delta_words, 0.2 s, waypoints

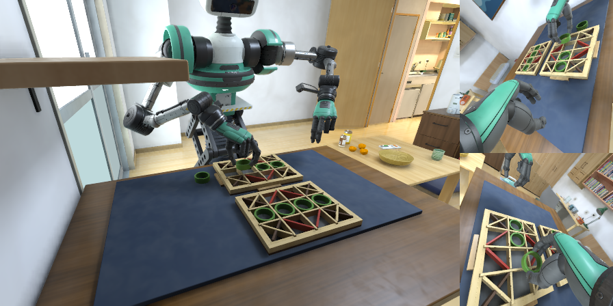R 40 310 645, 12 99 -5, 96 -13 -24, 42, tips 15 18 124, 24 76 126, 7 75 125, -10 42 56, -22 41 51. L 316 284 788, -3 100 -7, 37 8 93, 37, tips 15 -21 124, 24 -73 126, 6 -73 125, -10 -40 66, -21 -39 60. Base. Camera 384, 0 40 92, 100 1 0

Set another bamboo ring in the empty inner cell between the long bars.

R right 16 down 8 away 19 cw 2 tipright 1 close 15t501514497i499491499m500494499r500500501l500500500 L right 0 open 1t500500500i500500499m500500500r500500500l501500500 B500500500
